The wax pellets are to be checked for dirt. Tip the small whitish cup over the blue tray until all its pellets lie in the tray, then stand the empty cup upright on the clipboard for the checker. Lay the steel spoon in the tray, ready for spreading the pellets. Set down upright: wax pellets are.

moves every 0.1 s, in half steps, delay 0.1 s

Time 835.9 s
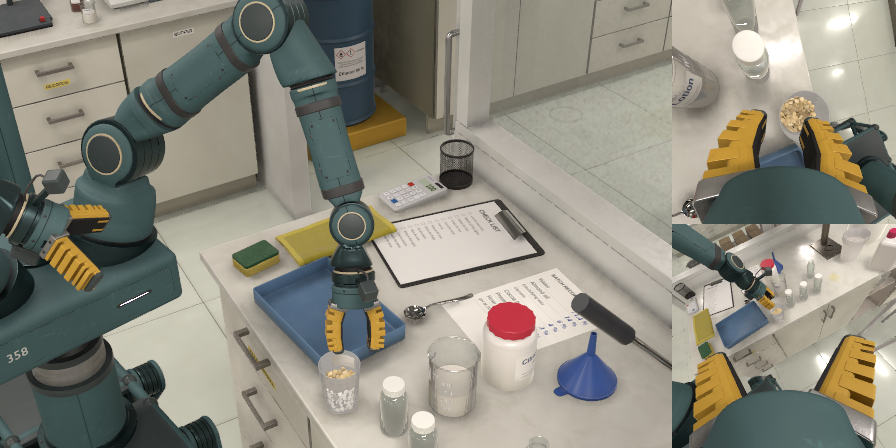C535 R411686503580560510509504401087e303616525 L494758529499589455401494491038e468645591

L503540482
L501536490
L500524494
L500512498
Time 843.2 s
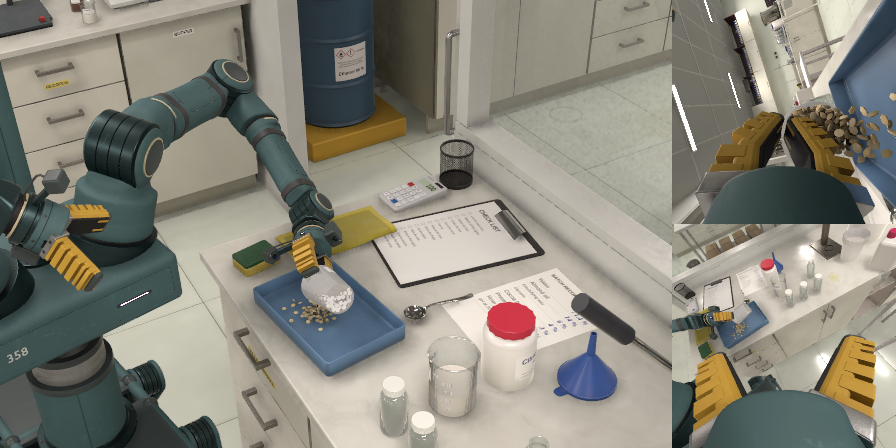C535 R411686503580560510509504401087e302616525 L477753575502495400551586497001e432718685

L494490508487506483500
L493488510487506483500
L496486508485508485500
L498482508485508483500
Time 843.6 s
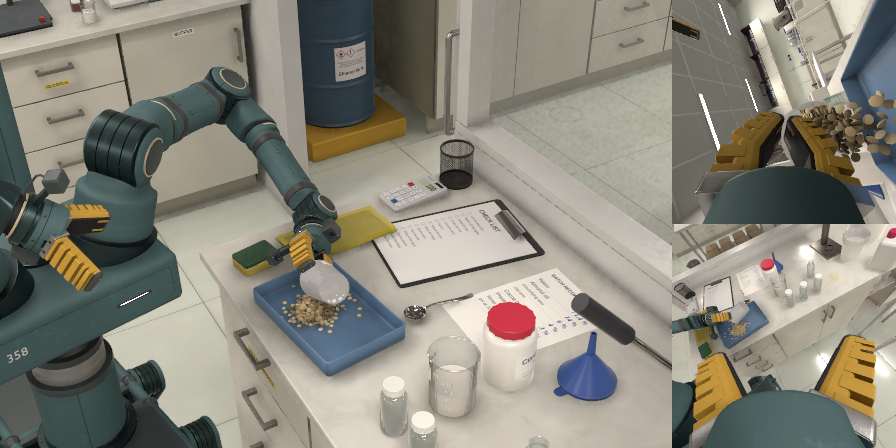C535 R411686503580560510509504401087e302616525 L475751577496486401560579486001e430722685

L498480508485506483500
L495478510487506483500
L495478510485508483500
L498480508487508485500
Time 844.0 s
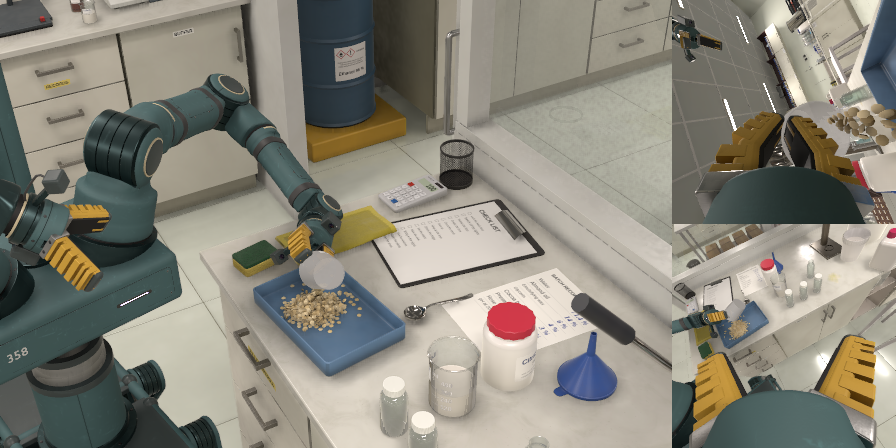C535 R411686503580560510509504401087e302616525 L475747578489478403567570477001e429725684

L498484506489506487500
L498488506493504490500
L498492504494502494500
hold
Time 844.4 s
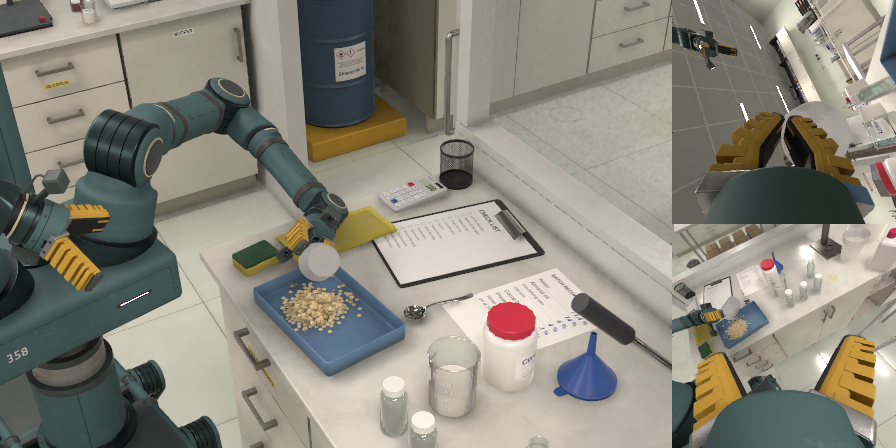C535 R411686503580560510509504401087e302616525 L474744580483472405572562469001e429727684

hold
hold
hold
hold
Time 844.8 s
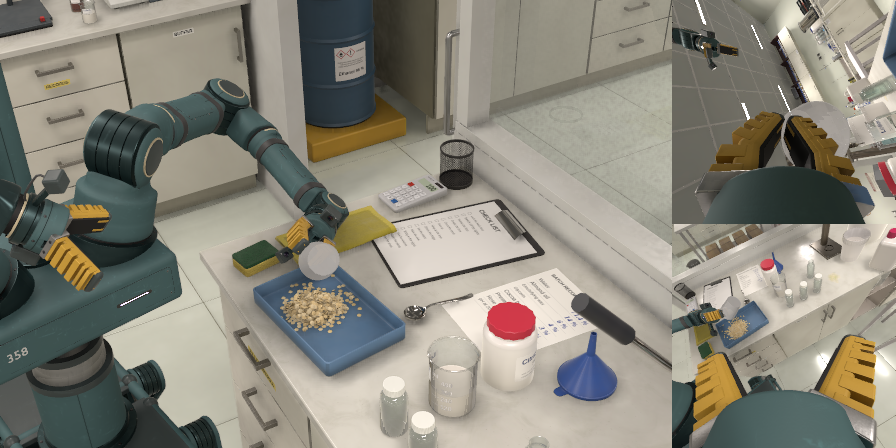C535 R411686503580560510509504401087e302616525 L474744580483472406572562469001e429727684

hold
L502498500504504502500
L502496502508508504500
L504492502515516509500
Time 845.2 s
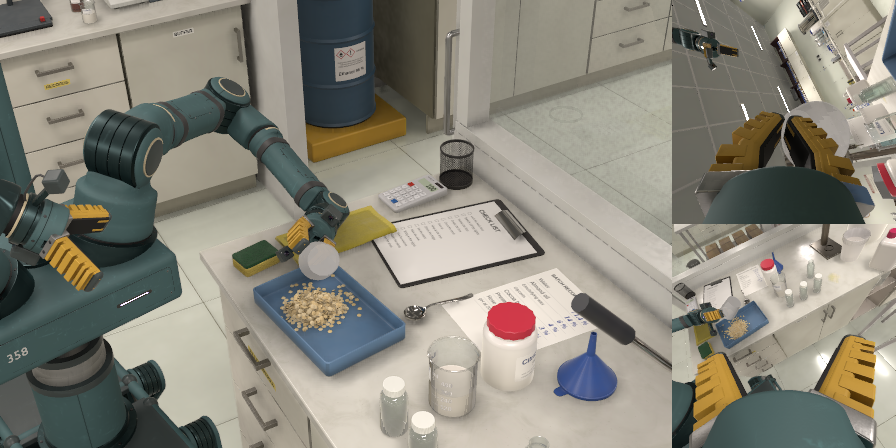C535 R411686503580560510509504401087e302616525 L474744580481474405570564469001e431724684

L504488504523522515500
L504484504531528520500
L506482506535534522500
L507484508537536522500
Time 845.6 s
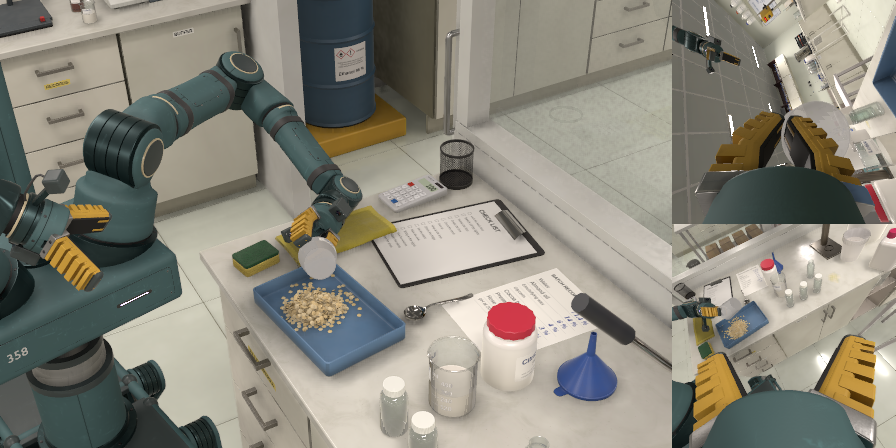C535 R411686503580560510509504401087e302616525 L475741581468488406558576470001e438712683

L509484509539536520500
L511486513541536517500
L515490517540536508500
L521494523540536502500
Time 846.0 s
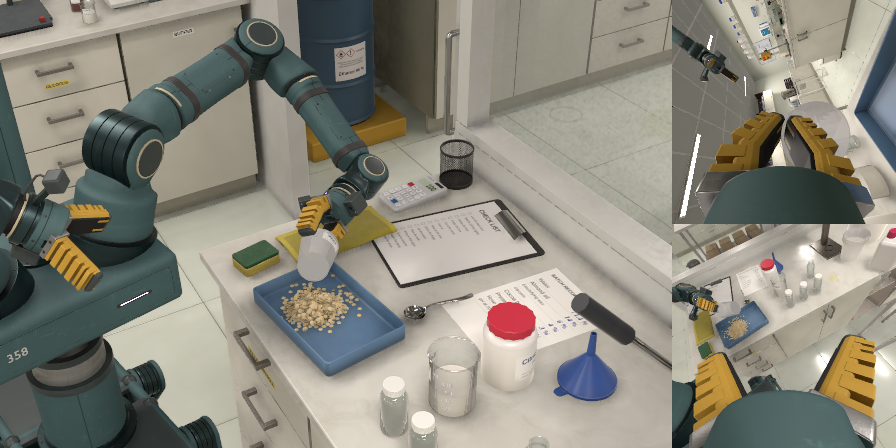C535 R411686503580560510509504401087e302616525 L477738583446507416540590482001e451692675

L524496526540538498500
L528498528542538497500
L528498530542538495500
L528498532541538492500
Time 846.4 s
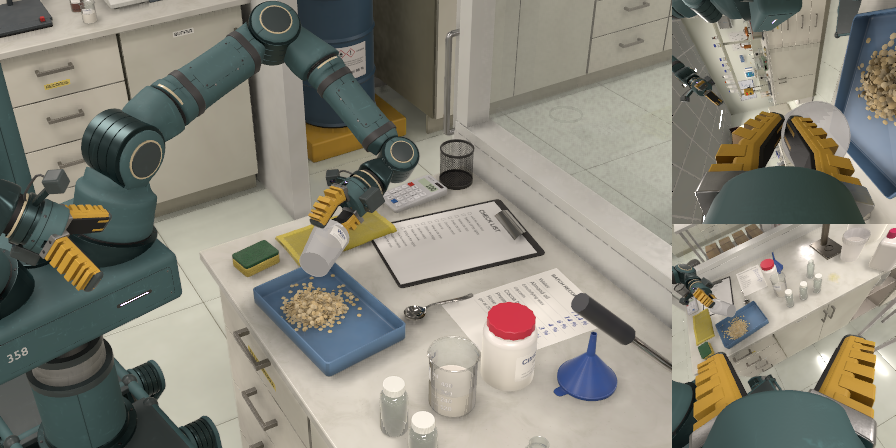C535 R411686503580560510509504401087e302616525 L483737589425532442538592501001e463676660

L530498532541538490500
L534500536537538484500
L538500540531538478500e521480459
L541502545528540472500e514480467
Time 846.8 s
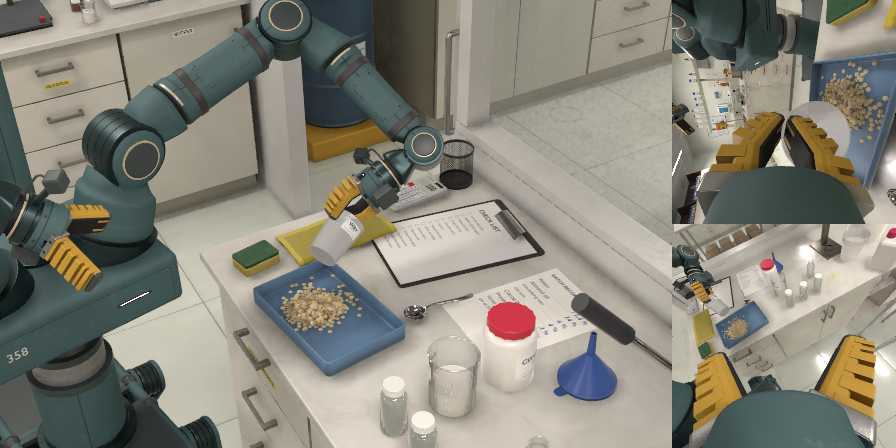C535 R411686503580560510509504401087e302616525 L489737596418549471548587512001e467672652

L543502547524540467500
L547502549522540463500
L547502549520540463500
L549502549520540461500
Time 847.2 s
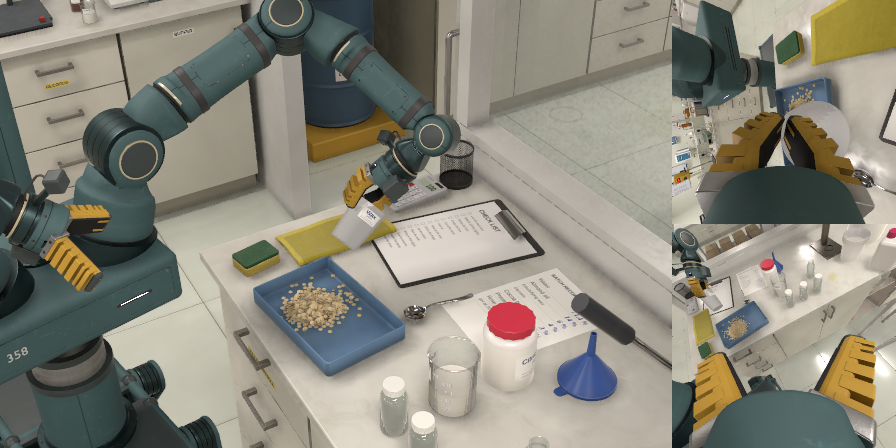C535 R411686503580560510509504401087e303616525 L499737607431572506572569509001e469665644

L547504549520540461500
L547504551522542461500e489472491
L547504551520542463500
L547510549516540463500
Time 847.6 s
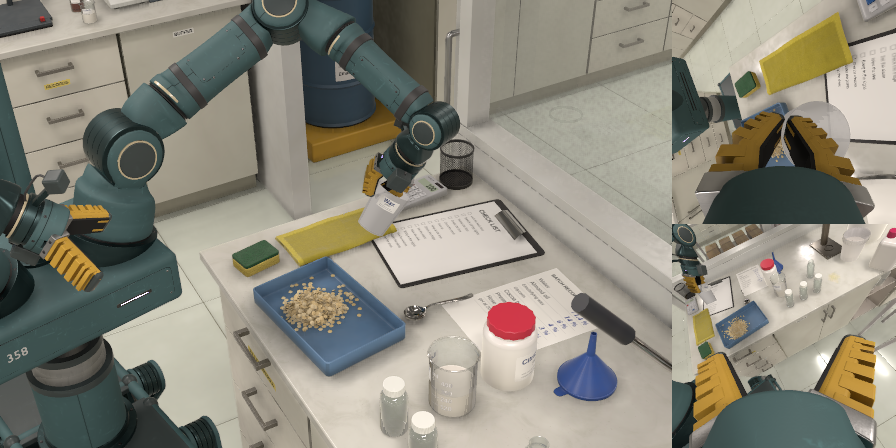C535 R411686503580560510509504401087e303616525 L508737615453583531587550498001e468660642

L547522547512538463500
L545538547506538462500
L545550547498538462500
L543560545492538463500e482508537
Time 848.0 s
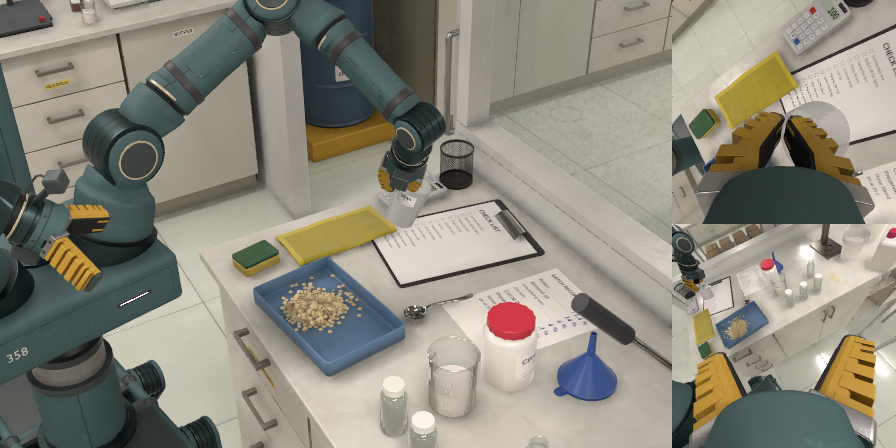C535 R411686503580560510509504401087e303616525 L518742625486588546594527477001e465656642

L543568543488538463500
L538570536488536467500
L530566532490530473500
L521558521493522482500
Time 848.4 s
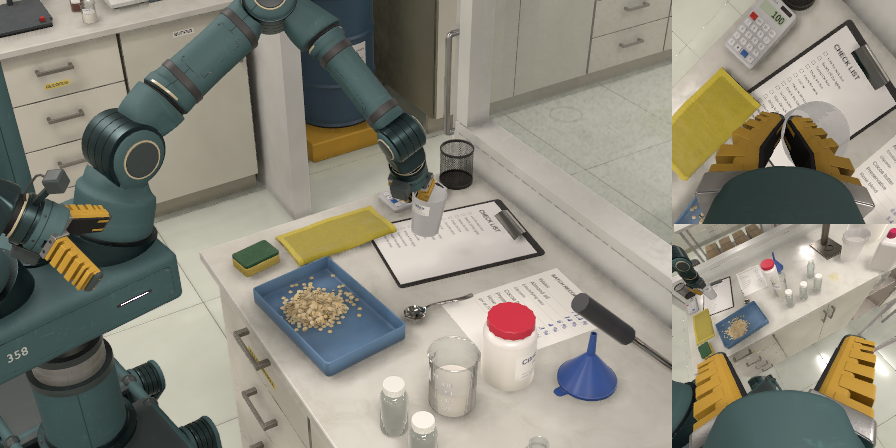C535 R411686503580560510509504401087e303616525 L526755634519590540589502454001e462658649

L513548515495514488500e503532522
L506536504e503528516
L500524502
L498514500
